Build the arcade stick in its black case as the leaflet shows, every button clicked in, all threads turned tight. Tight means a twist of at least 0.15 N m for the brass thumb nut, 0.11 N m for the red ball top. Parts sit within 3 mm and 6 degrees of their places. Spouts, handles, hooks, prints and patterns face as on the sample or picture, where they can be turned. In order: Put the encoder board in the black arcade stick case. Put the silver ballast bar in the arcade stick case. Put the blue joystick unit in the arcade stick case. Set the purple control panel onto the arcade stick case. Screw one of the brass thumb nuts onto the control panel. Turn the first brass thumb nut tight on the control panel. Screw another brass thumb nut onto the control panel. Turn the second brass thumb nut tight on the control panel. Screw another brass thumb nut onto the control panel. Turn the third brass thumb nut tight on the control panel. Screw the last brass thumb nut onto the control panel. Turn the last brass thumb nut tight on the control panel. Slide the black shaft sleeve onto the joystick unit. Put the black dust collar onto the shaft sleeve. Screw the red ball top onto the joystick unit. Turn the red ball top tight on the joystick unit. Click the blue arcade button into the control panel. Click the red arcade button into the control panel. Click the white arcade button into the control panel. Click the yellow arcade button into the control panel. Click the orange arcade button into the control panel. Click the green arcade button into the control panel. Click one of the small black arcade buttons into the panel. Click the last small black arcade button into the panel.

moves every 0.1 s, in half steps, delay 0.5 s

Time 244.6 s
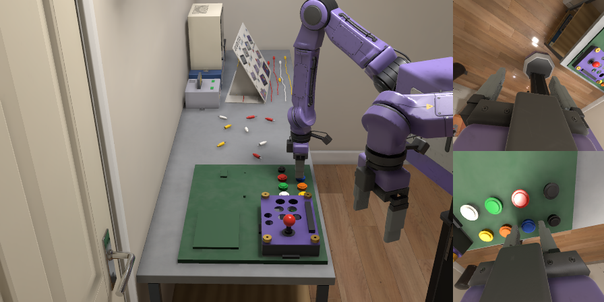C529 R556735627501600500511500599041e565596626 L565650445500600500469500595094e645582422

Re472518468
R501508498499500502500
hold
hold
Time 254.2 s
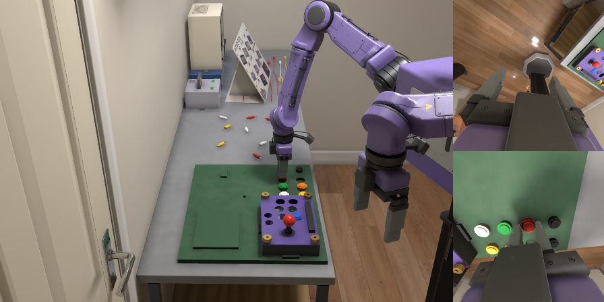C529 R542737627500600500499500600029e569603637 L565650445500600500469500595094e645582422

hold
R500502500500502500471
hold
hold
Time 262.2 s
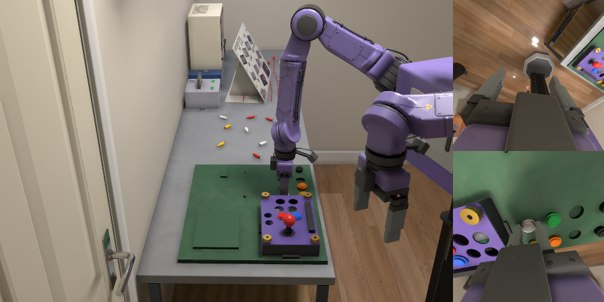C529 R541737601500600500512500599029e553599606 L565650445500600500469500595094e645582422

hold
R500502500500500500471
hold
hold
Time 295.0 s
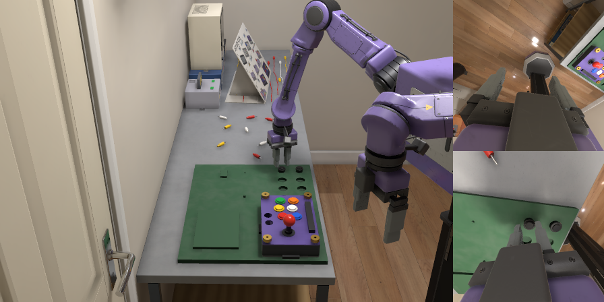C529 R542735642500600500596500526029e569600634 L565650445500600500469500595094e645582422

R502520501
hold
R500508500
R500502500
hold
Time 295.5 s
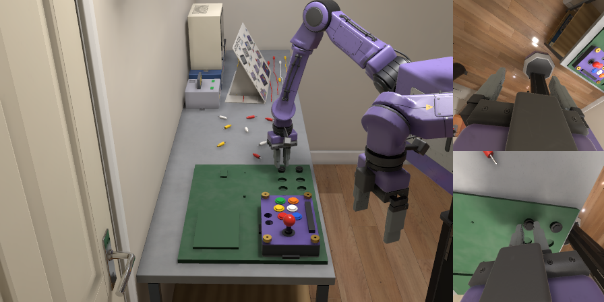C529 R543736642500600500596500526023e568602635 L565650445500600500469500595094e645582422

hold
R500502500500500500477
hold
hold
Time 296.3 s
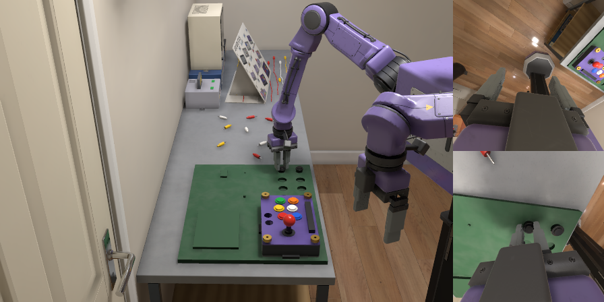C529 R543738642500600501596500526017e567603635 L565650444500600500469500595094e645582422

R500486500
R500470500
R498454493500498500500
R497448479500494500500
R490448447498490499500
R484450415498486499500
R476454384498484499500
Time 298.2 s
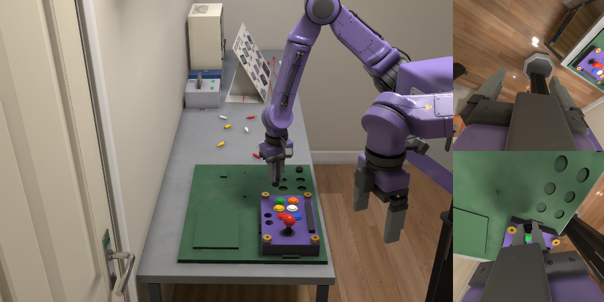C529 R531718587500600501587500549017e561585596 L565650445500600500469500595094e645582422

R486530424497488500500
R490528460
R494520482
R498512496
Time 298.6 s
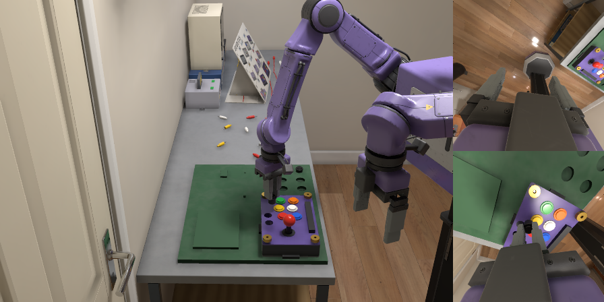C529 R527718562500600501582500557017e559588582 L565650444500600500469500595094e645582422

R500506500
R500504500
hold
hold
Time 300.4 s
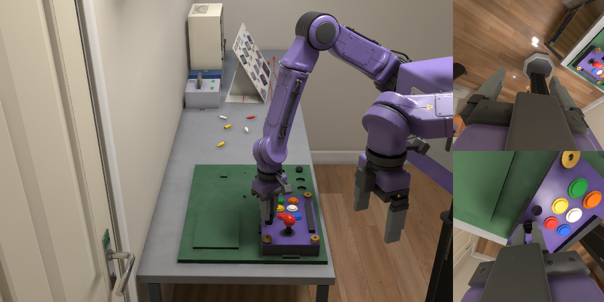C529 R524725553499600499579501562017e555595575 L566650445500600500469500595094e645582422

R500516500
R500520500
R500526500
R500528500
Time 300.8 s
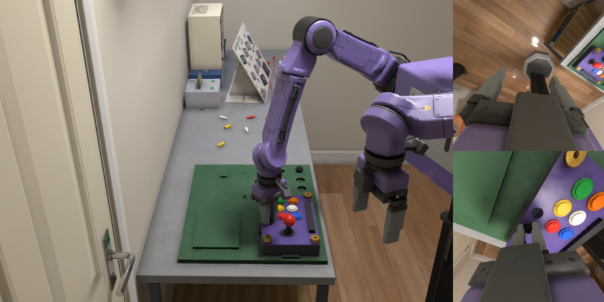C529 R524728553500600500579500562017e554598574 L565650444500600500469500595094e645582422

hold
hold
hold
R500514500501500498510
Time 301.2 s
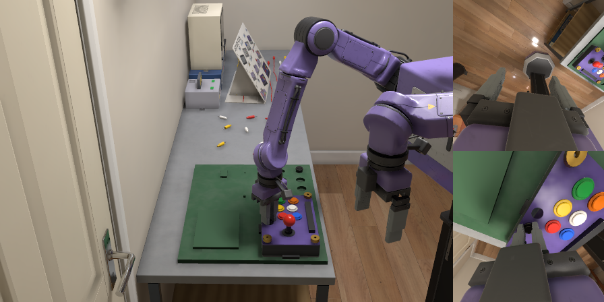C529 R524729553499600500579501562017e553598574 L566650445500600500469500595094e645582422

R500502500501500498506
R503490505
R505478512
R516470540499502502500
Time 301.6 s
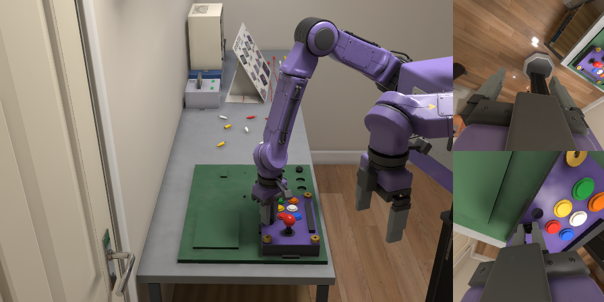C529 R524729553499600500579501562017e553598574 L566650445500600500469500595094e645582422

R529470570499504502500
R542480607500506500500
R551488634500506500500
R557498649498506499500
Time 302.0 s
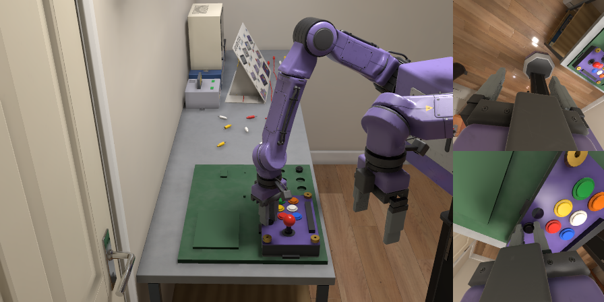C529 R524728553500600501579499562023e554597574 L565650444500600500469500595094e645582422

R561502656498506499500
R564506658500506500500
R564508658501506498500
R564512658501506498500
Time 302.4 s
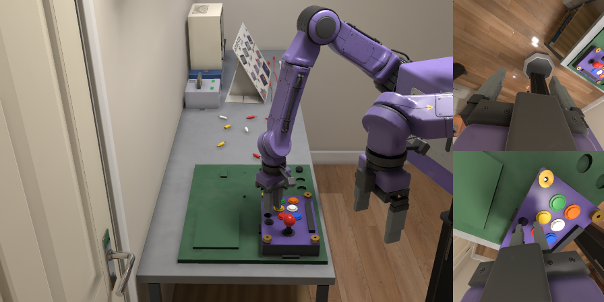C529 R530724567500600500580500560023e557591582 L565650444500600500469500595094e645582422

R563514660501506498500
R563518660503506500500
R562522661503506500500
R560526654503506500500e555526623
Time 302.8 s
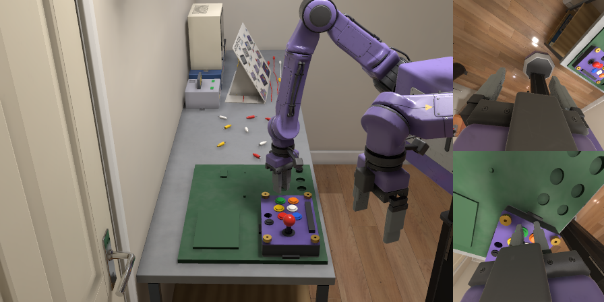C529 R539725593500600499582501557023e559588598 L565650445500600500469500595094e645582422

R558530645501506498500e560532620
R548534615501506498500e548536594
R535536585
R519530551
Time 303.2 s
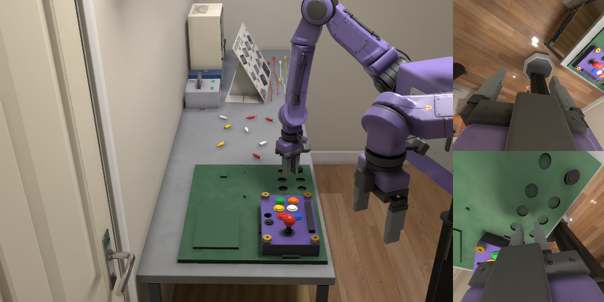C529 R549727618500600499584501554023e564589617 L565650445500600500469500595094e645582422

R509520526503502500500
hold
hold
hold
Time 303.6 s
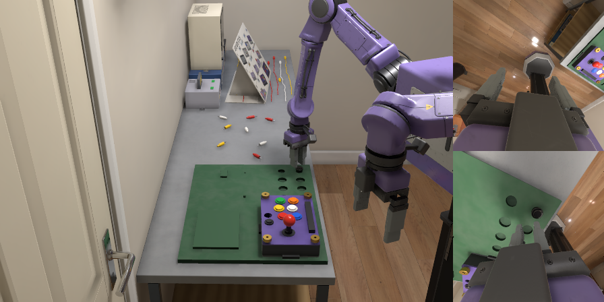C529 R557732638500600499586501551023e573595634 L565650445500600500469500595094e645582422

R499500502
hold
hold
R500508500
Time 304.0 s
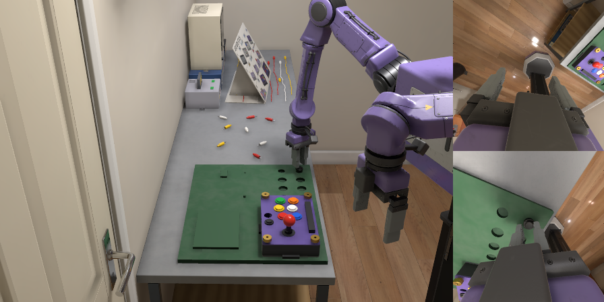C529 R558735641500600500586500551023e573597636 L565650444500600500469500595094e645582422

R502516501
R502520501
R500520503
hold
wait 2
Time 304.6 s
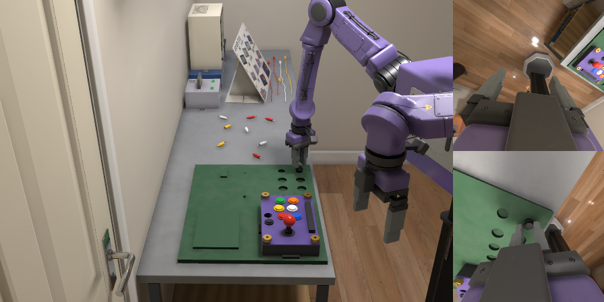C529 R558735641500600500586500551023e572598636 L565650445500600500469500595094e645582422

hold
hold
R500502500500500500477
hold
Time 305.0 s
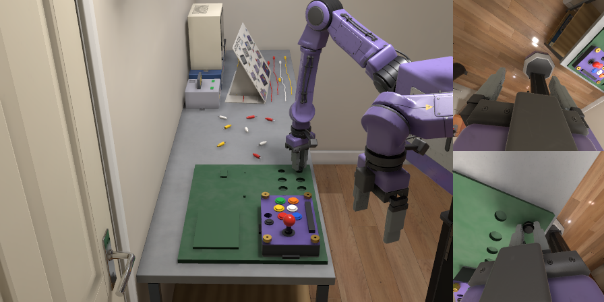C529 R558738642500600500586500551023e571600636 L565650445500600500469500595094e645582422

hold
hold
hold
hold
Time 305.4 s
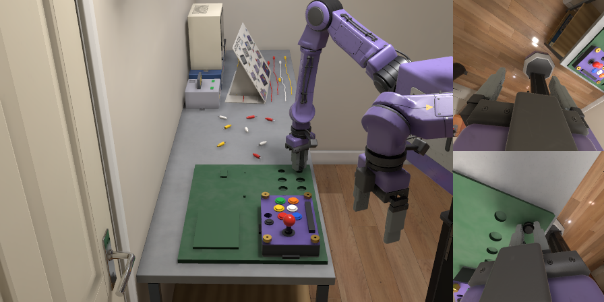C529 R558738642500600500586500551022e571600636 L565650445500600500469500595094e645582422

R502500501
R502484501
R501468498
R496454489
R491448474
R474448441
R459452407
R447456375
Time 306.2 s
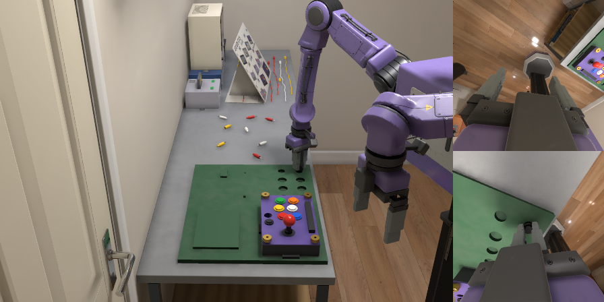C529 R558737642500600500586500551017e572598636 L565650445500600500469500595094e645582422

R439462356
R439466344
R437472340e468480396
R437476337e473488400
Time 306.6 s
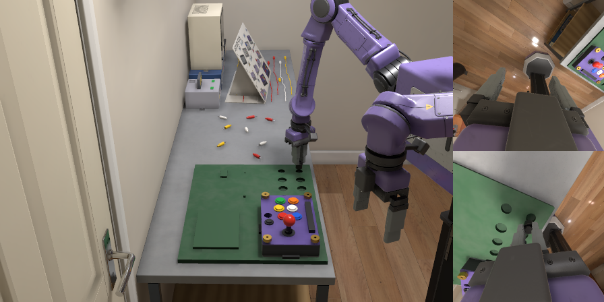C529 R556729636500600500586500551017e572591629 L565650445500600500469500595094e645582422

R434480338
R432482336
R432488336
R434494340
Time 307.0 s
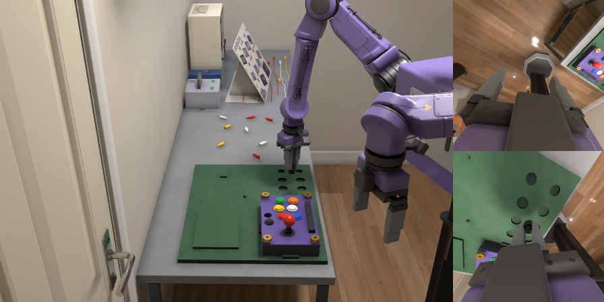C529 R546723614500600501586499551017e565585611 L565650444500600500469500595094e645582422

R438502352
R450512380
R464522413
R478522449
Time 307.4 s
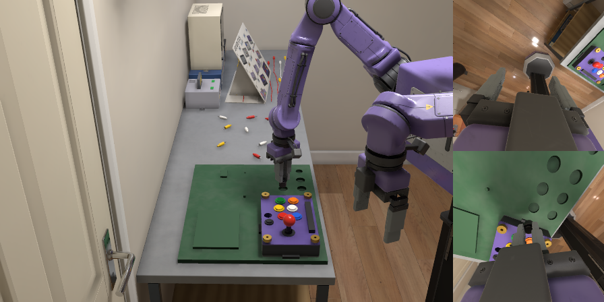C529 R536719588500600501586499551017e561585594 L565650445500600500469500595094e645582422

R488518477
R494510492
R498506499
hold
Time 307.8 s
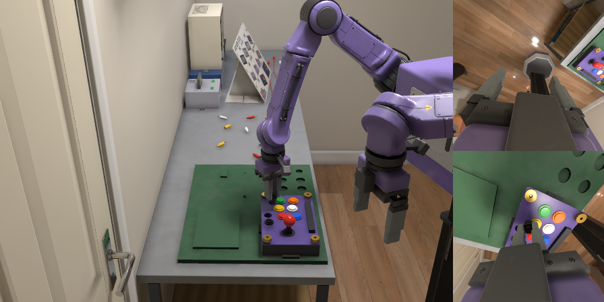C529 R526720566501600501586499551017e557590582 L565650444500600500469500595094e645582422

R500502500
hold
hold
hold
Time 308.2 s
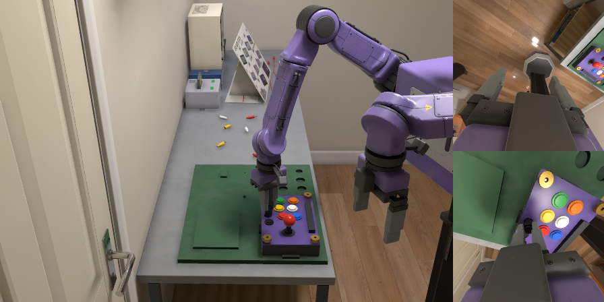C529 R525723561500600500586500551017e556592580 L565650445500600500469500595094e645582422

hold
R497500503
R496502505
R496508505
R497512503
R500514500
R500514500
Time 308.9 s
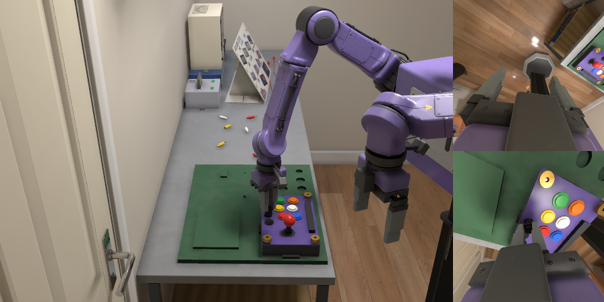C529 R524723561500600500586500551017e556593580 L565650445500600500469500595094e645582422

R500518500
R499522502
R499518502
R499516502
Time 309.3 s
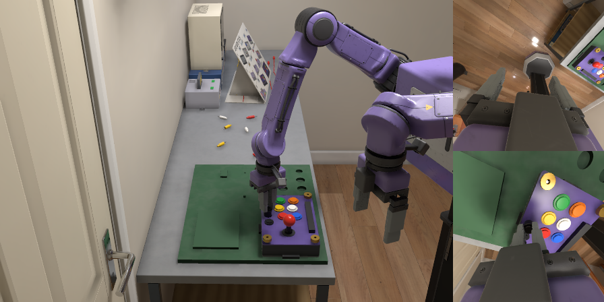C529 R524724562500600500586500551017e555593580 L565650445500600500469500595094e645582422

R499516502
R499516502
R499516502
R499520502
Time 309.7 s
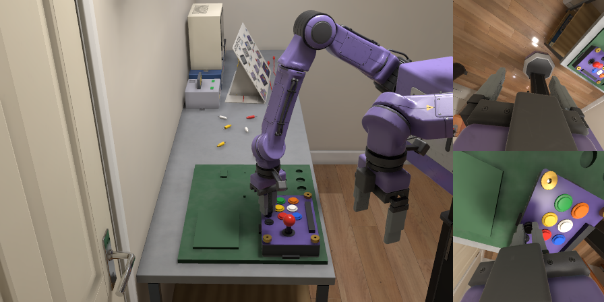C529 R524727562500600500586500551017e554596579 L565650444500600500469500595094e645582422

R499526502
R499530502
hold
hold
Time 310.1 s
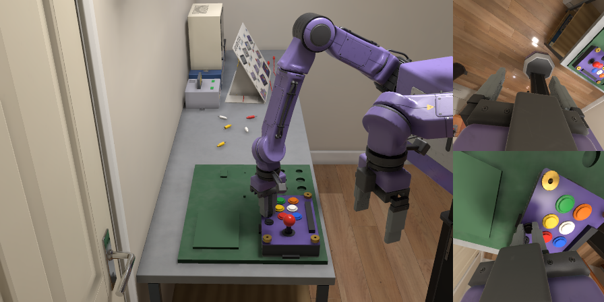C529 R524729562500600500586500551017e553597578 L566650444500600500469500595094e645582422

hold
R497516503498500499513
R497500503
R500486503
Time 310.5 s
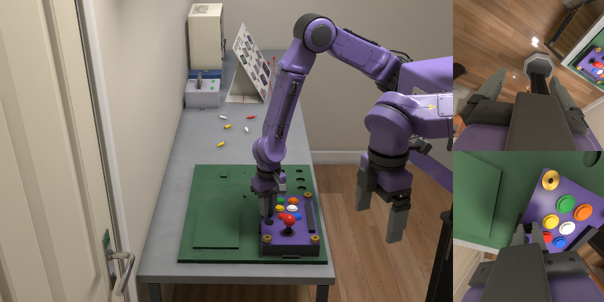C529 R524729562499600500586501551017e553597578 L566650444500600500469500595094e645582422

R503464505e518470513
R505430504502500501500e531448522
R511398502
R526376507
R542368512
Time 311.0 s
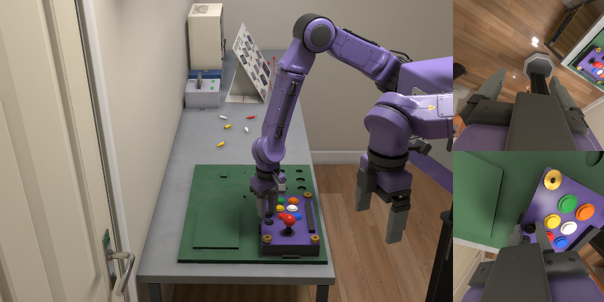C529 R524729561500600499586500551030e553597579 L565650444500600500469500595094e645582422

R558378518
R570398520
R564426518 L502500501
R551450515
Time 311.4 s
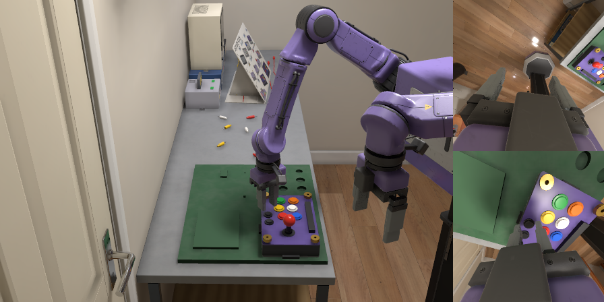C529 R525717562499600500586501551030e560586583 L565650445500600500469500595094e645582422

R530474508
R515488505
hold
hold
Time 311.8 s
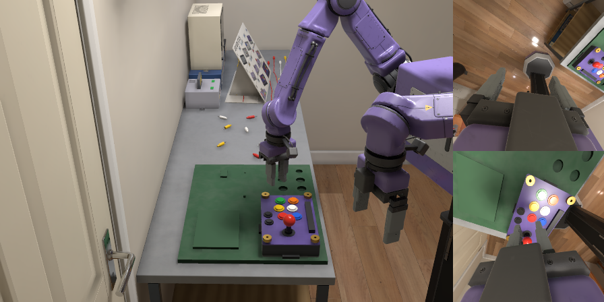C529 R535697565499600500586501551030e575573589 L565650445500600500469500595094e645582422

hold
hold
hold
hold
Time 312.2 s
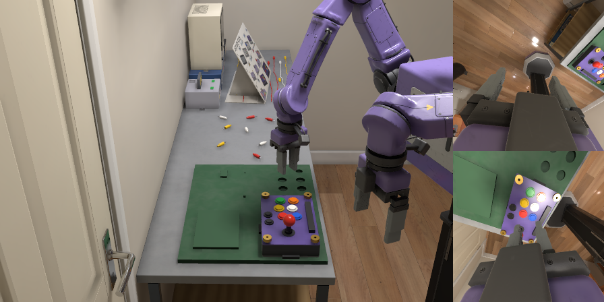C529 R538694566499600500586500551030e580570591 L565650444500600500469500595094e645582422

hold
hold
hold
hold
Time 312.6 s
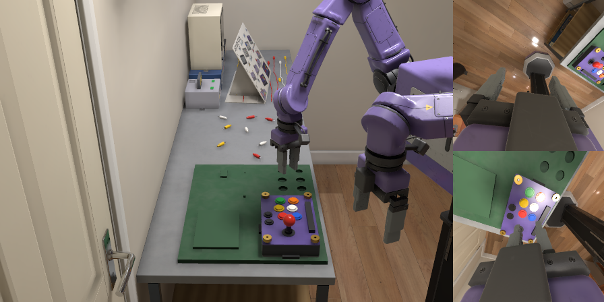C529 R539694566500600500586500551030e580570591 L565650445500600500469500595094e645582422

hold
hold
hold
hold
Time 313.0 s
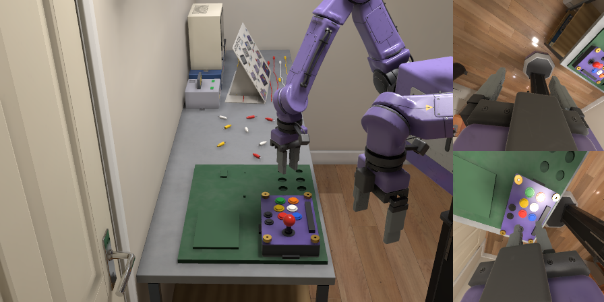C529 R538694566500600500586500551030e580570591 L565650445500600500469500595094e645582422

hold
hold
hold
hold
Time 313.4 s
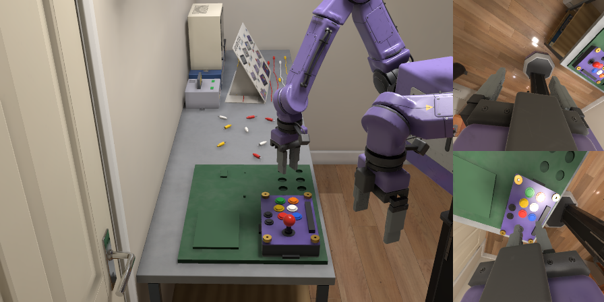C529 R539694566500600500586500551030e580570591 L565650445500600500469500595094e645582422

done
